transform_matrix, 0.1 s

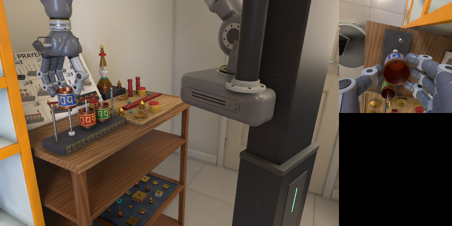R 417 398 189, 1 1 -100, 89 46 2, 50, tips 0 -36 176, 30 29 177, 0 38 179, -30 29 177. Base. Camera -381 669 396, 71 -62 -34, -65 -76 2
matrix: -0.458 0.889 0.011 0.417 0.889 0.458 0.014 0.398 0.008 0.016 -1.000 0.189; gripper: 0.050; thumb: 0.000 -0.036 0.176; index: 0.030 0.029 0.177; middle: 0.000 0.038 0.179; ring: -0.030 0.029 0.177
base: 0.000 0.000 0.000

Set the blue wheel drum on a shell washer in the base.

matrix: -0.459 0.889 0.011 0.417 0.889 0.458 0.015 0.398 0.008 0.016 -1.000 0.166; gripper: 0.035; thumb: 0.000 -0.029 0.175; index: 0.030 0.028 0.177; middle: 0.000 0.027 0.177; ring: -0.030 0.028 0.177
